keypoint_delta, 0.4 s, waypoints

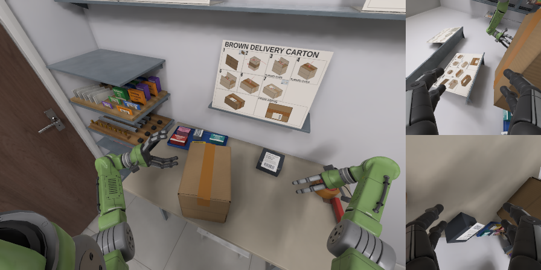R 453 661 384, -53 81 24, -81 -41 -41, 110, tips 18 -63 146, 18 63 147, -18 63 147, -18 -62 147. L -131 478 437, 96 -19 18, 23 95 -23, 110, tips 19 63 147, 18 -62 147, -18 -63 147, -18 63 147. Base. Camera 778, 0 68 73, 100 0 0

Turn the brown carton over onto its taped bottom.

R432524508415446552471440470t500500500i500500500m500500500r500500500 L490533508485498585512495430t500500500i500500500m500500500r500500500 B500500500
